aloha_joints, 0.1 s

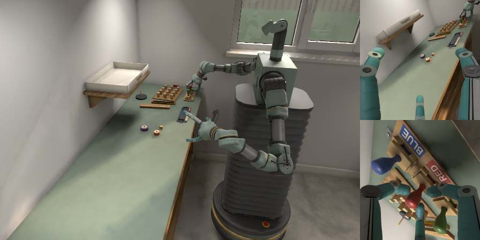R joints 27 63 -26 93 71 -82 -64, 537 -535 57, 48 -18 -86, -17 94 -29, 36, tips 0 -28 132, 19 11 130, -23 14 133. L joints -12 42 39 118 -93 78 -156, 408 357 240, 68 -71 -18, -71 -70 4, 142, tips 0 82 147, 71 -41 147, -71 -41 147. Torso joints 377. Base. Camera 301 1469 875, 14 -87 -48, -99 -17 2
[-0.218, 0.733, 0.679, 2.067, -1.621, 1.367, -2.717, 1.00, 0.000, 0.082, 0.147, 0.071, -0.041, 0.147, -0.071, -0.041, 0.147, 0.468, 1.092, -0.455, 1.621, 1.242, -1.430, -1.112, 0.25, 0.000, -0.028, 0.132, 0.019, 0.011, 0.130, -0.023, 0.014, 0.133, 0.377, 0.000, 0.000, 0.000]

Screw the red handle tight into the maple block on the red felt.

[-0.218, 0.733, 0.679, 2.067, -1.621, 1.367, -2.717, 1.00, 0.000, 0.082, 0.147, 0.071, -0.041, 0.147, -0.071, -0.041, 0.147, 0.552, 1.080, -0.501, 1.561, 1.339, -1.515, -1.276, 0.31, 0.000, -0.030, 0.132, 0.025, 0.015, 0.132, -0.026, 0.016, 0.133, 0.377, 0.000, 0.000, 0.000]
